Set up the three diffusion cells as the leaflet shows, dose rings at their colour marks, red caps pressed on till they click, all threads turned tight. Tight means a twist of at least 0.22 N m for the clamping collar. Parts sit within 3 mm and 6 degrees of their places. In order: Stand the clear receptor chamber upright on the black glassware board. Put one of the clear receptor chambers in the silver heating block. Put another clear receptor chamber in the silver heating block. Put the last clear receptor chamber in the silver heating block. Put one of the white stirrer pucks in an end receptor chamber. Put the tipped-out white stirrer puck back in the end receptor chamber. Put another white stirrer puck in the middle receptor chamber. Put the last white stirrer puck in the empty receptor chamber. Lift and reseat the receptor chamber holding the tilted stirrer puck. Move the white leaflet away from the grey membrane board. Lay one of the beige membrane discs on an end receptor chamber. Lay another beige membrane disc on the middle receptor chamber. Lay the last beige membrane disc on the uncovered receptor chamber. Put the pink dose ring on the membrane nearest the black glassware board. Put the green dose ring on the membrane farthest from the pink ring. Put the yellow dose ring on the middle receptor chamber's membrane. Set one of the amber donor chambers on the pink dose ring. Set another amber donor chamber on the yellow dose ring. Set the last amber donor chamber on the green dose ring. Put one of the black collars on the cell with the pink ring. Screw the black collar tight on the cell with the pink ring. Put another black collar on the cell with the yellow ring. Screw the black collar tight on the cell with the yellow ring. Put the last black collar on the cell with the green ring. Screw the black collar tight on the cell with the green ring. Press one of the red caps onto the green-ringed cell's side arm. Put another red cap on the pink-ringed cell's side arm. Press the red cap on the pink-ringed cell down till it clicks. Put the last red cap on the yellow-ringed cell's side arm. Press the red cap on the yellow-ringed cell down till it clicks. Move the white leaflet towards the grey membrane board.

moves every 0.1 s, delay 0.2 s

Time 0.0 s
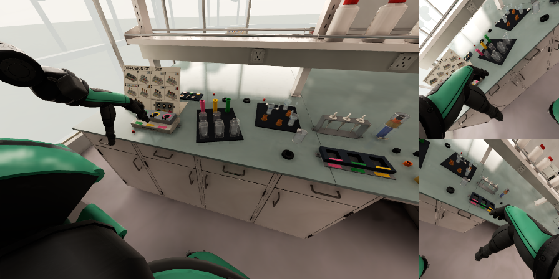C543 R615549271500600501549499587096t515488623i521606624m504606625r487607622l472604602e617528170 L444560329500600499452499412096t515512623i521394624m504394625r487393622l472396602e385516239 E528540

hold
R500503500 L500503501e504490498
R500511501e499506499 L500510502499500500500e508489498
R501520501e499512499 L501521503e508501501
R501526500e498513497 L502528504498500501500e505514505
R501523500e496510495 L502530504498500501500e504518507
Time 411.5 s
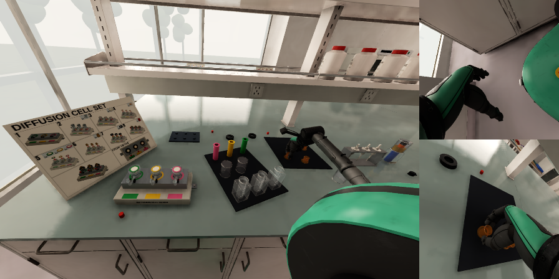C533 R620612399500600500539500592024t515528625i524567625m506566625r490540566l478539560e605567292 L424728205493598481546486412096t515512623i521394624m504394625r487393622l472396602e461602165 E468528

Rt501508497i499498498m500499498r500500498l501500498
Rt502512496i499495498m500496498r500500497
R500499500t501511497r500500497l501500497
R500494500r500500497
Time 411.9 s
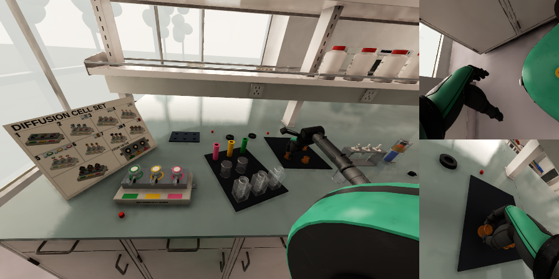C533 R620612399500600500539500592020t515530624i524566625m506563625r490540565l479539559e605567292 L424728205493598481546486412096t515512623i521394624m504394625r487393622l472396602e461602165 E468528

R499488499r500500497l501500497
R492485496500496500500r500500497
R482485493500492500500r500500497l500500498
R467484487500490500500r500501497l500500498
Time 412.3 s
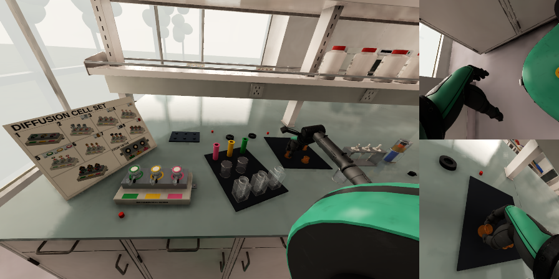C533 R620609399500600500539500592019t515531624i524566625m506563625r490540561l479539555e606567291 L424728205493598481546486412096t515512623i521394624m504394625r487393622l472396602e461602165 E468528

R455483483500489500500
R449484480500490500500l500501498
R448485480499491500500r499501498e503505490
R447487480499492500500e502503493
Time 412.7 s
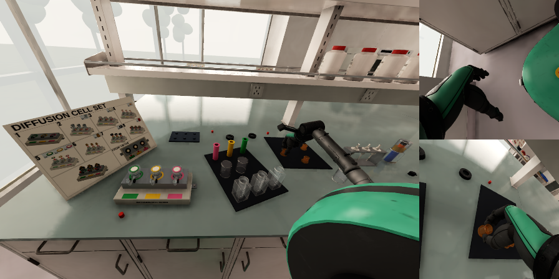C533 R608604395500600501527499596019t515531624i524566625m506563625r491541558l479539553e607569287 L424728205493598481546486412096t515512623i521394624m504394625r487393622l472396602e461602165 E468528

R447487480499493501500e501501497
R446488480499493501500i499494499r500502499l500501499
R446489480499493500500
R446489480500493500500
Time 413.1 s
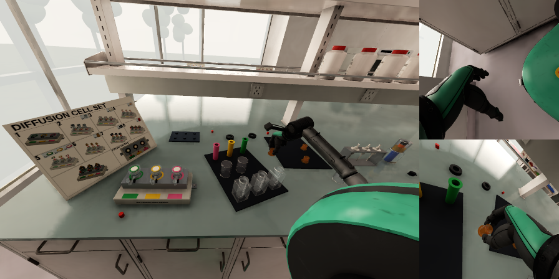C533 R586598387501600501516499599019t515531624i524566625m506563625r490541556l479540552e608571284 L424728205493598481546486412096t515512623i521394624m504394625r487393622l472396602e461602165 E468528

R447489480500493501500
R447489480499493501500e499491512
R446490480499493501500e499486516
R446490480499493501500e497484519
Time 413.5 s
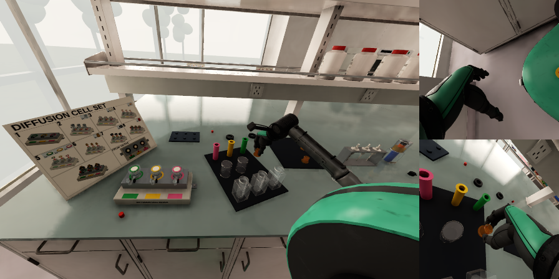C533 R564593379501600501506499600019t515531624i524566625m506563625r490543556l478541551e607571285 L424728205493598481546486412096t515512623i521394624m504394625r487393622l472396602e461602165 E468528

R446490481499493501500e494484522
R446491481500493500500
R447492481500493500500
R447492481500492501500
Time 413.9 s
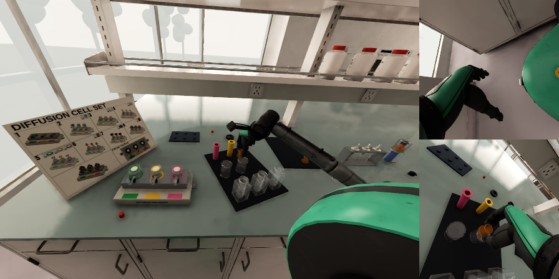C533 R539589370501600500495500600019t515531624i524566625m506563625r490543556l478541551e605563296 L424728205493598481546486412096t515512623i521394624m504394625r487393622l472396602e461602165 E468528

R446492481500492501500
R445492480500491501500
R445492480500490501500
R445493481500489500500
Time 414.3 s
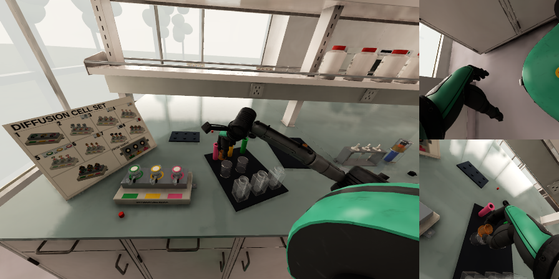C533 R517586362501600500485500599019t515531624i524566625m506563625r490543556l478541551e592567306 L424728205493598481546486412096t515512623i521394624m504394625r487393622l472396602e461602165 E468528

R446494481500488500500
R446495481500487500500
R448496482500486501500
R457496485500486501500
